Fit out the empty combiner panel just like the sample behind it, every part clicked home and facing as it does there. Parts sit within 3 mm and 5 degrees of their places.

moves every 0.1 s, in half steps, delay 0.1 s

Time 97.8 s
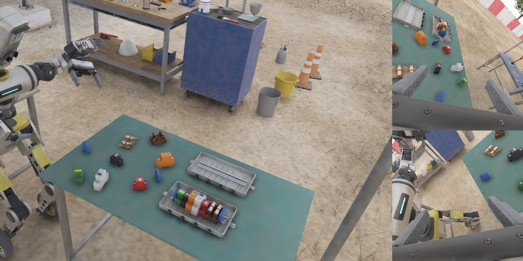C535 R350700514528550582576541449110e279719462 L399689583553543427437462432110e369689691

hold
B500500502
B500500507
B500500515
B500500523
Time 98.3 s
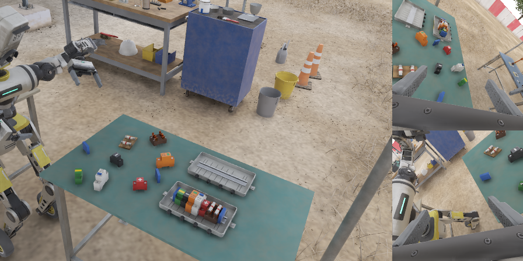C535 R351700514527550583576541450110e280719462 L399689584554543428438462431110e368689692

L500500502 B500500530
B500500536
R500500502 B500500543
B500500550
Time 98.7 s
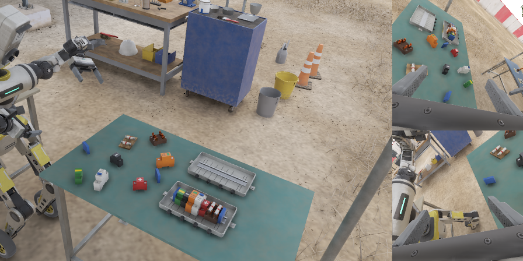C535 R358700521519550585581541458110e291719462 L399689595560543433445462426110e359689698

B500500556
R502500500 L500500502 B500500562
B500500567
B500500571
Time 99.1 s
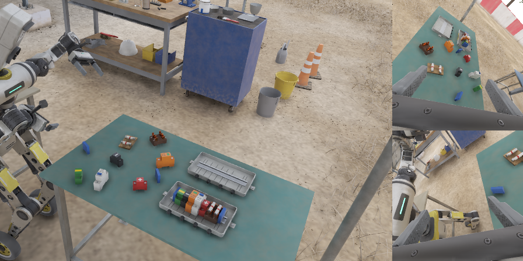C535 R368700533504550587587541473110e312719464 L396689614571543444458462417110e340690708

B500500575
B500500578
R500500502 B500500581
B500500583
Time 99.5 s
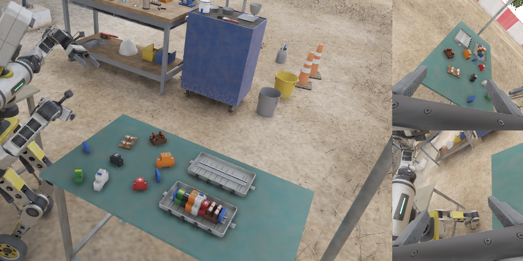C535 R379700553484550585591541493110e339719472 L388689637582543462478462410110e313690716

B500500585
B500500585
B500500585
B500500585
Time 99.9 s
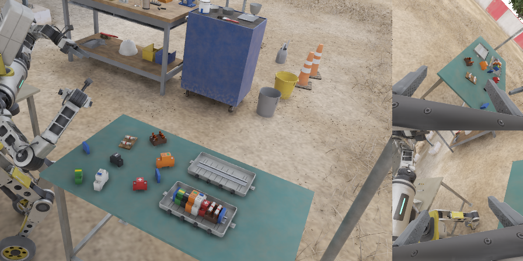C535 R385700576463550579590541516110e366719488 L373689660589543483501462407110e280690718

B500500584
B500500582
B500500579
B500500576
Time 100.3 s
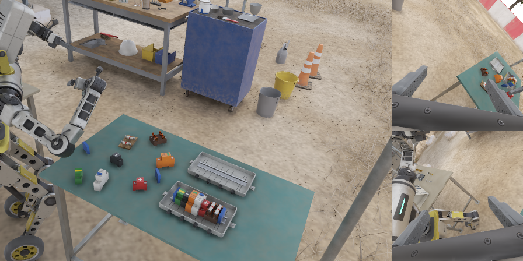C535 R385700600445550567583541537110e389719510 L352689679590543506524462411110e248690711

B500500572
B500500567
B500500562
B500500557
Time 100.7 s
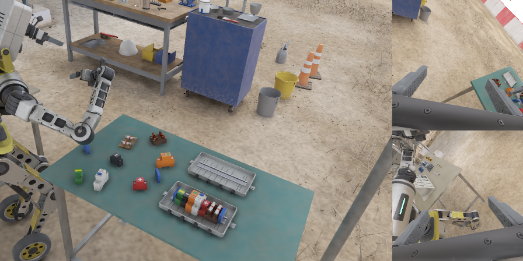C535 R380700620432550554573541554110e403719533 L332689690587543524542462417110e223690700

B500500552
R501500497 B500500546
B500500539
L502500499 B500500531
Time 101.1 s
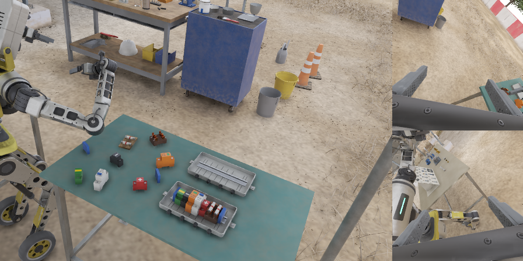C535 R374700632425550543565541564110e410719551 L316689695582543537554462425110e206690688

B500500524
B500500517
R502500499 L502500499 B500500509
B502500504
